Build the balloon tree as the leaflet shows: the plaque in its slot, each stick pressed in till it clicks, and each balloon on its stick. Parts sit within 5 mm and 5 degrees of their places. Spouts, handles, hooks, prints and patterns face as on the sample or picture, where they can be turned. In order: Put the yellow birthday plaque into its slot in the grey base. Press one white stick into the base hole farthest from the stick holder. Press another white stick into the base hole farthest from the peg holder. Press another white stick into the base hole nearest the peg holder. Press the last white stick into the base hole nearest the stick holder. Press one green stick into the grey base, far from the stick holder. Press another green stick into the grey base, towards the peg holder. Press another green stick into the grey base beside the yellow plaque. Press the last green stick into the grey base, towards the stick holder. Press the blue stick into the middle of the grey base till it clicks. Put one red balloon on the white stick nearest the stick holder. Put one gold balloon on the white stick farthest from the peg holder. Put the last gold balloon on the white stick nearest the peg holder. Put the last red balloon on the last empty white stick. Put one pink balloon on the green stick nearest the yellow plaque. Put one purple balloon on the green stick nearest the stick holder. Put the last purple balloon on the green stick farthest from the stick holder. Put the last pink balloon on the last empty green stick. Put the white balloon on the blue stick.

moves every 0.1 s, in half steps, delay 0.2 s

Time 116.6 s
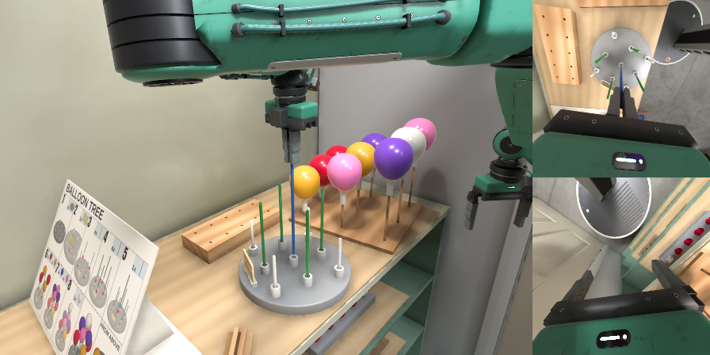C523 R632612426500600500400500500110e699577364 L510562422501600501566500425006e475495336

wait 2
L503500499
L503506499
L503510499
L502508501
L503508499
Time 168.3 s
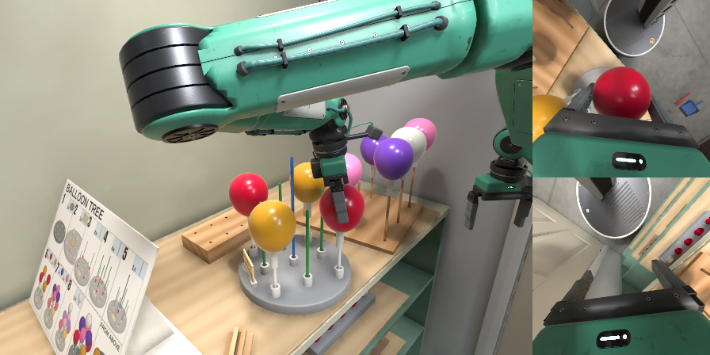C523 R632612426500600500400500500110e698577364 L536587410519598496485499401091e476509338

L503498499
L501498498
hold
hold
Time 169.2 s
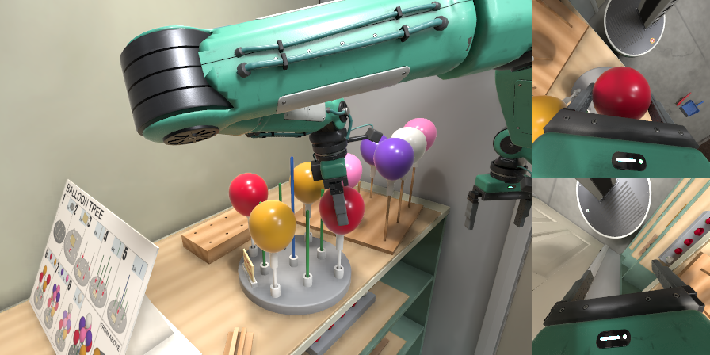C523 R632612426500600500400500500110e698577364 L536588410519598496485499401110e476509337

hold
hold
L503490499
L504478500
L505462507501500503500
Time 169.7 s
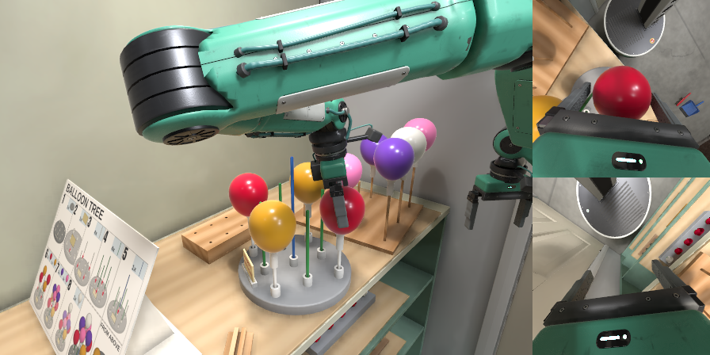C523 R632612426500600500400500500110e698577364 L535587410519598496485499401110e476509337

L507446516
L510434531501500503500
L514430547501500505500
L519440564500500507500
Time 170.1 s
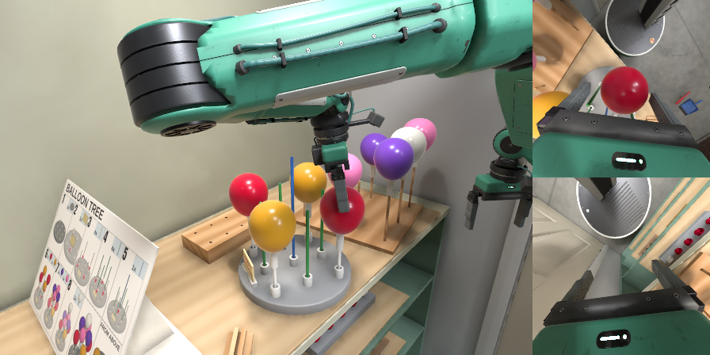C523 R632612426500600500400500500110e698577364 L536576414518598497485499401110e475506340

L523454580501500510500e493492600
L524472595501500510500
L527486601502500508500
L530498605502500508500
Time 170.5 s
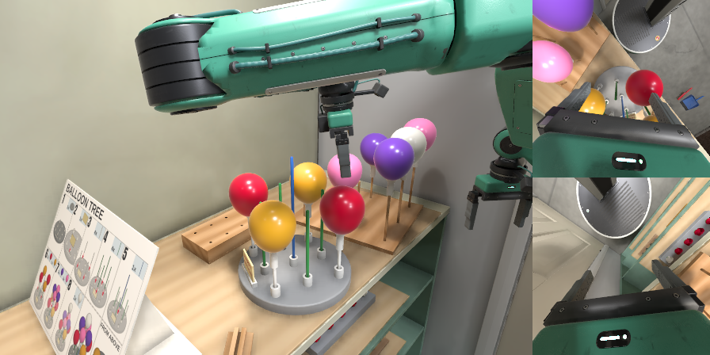C523 R632612426500600500400500500110e698577364 L540566431511599497485499401110e474505362

L528506604502500508500
L527514598502500508500
L525522593504500509500
L521528576502500508500
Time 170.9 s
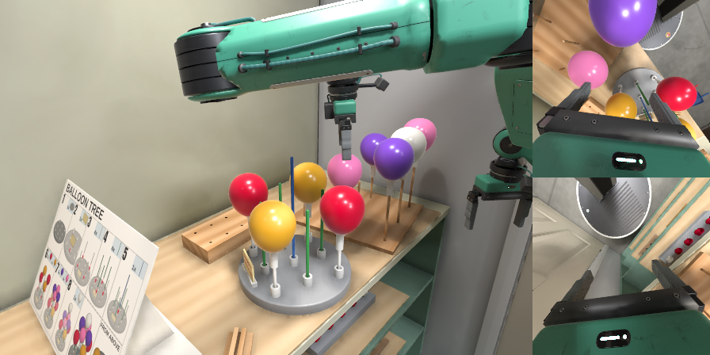C523 R632612426500600500400500500110e698577364 L547568456505600498485499401110e480508387

L517530558503500506500
L511524536502500504500
L506516517502500504500e511502520
L503508506
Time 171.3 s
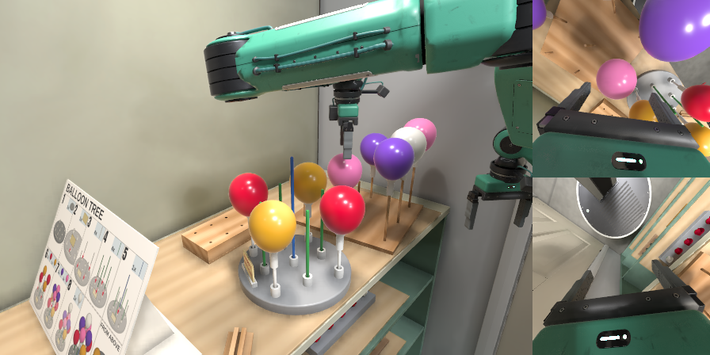C523 R632612426500600500400500500110e699577364 L550574467501600499485499401110e486511400

L501502503
L502500501
L503500499
hold
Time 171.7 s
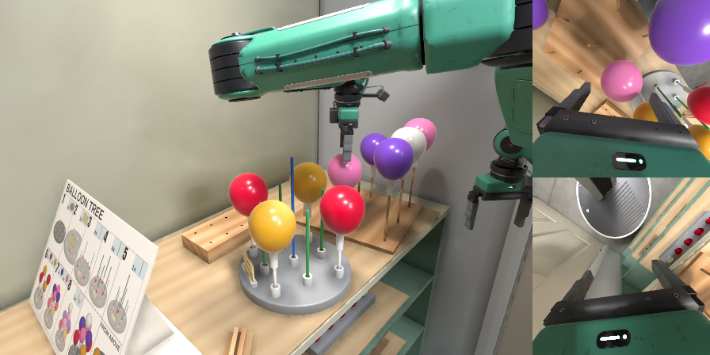C523 R632612426500600500400500500110e699577364 L550575469500600500485500401110e487511401

hold
L504506498
L504518498
L504532498
L504544498
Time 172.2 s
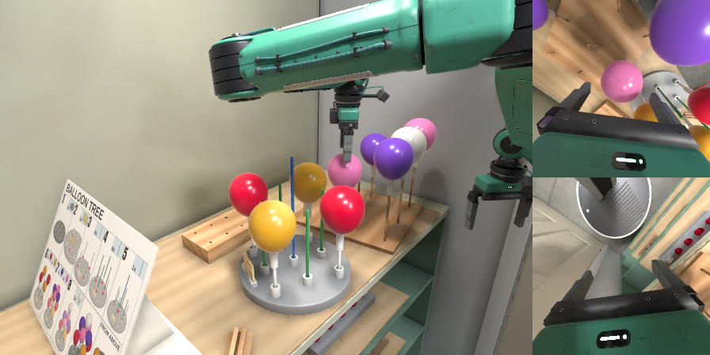C523 R632612426500600500400500500110e699577364 L550576469500600500485500401110e487512401

L504548498
L504544498
L503532499
L503518499
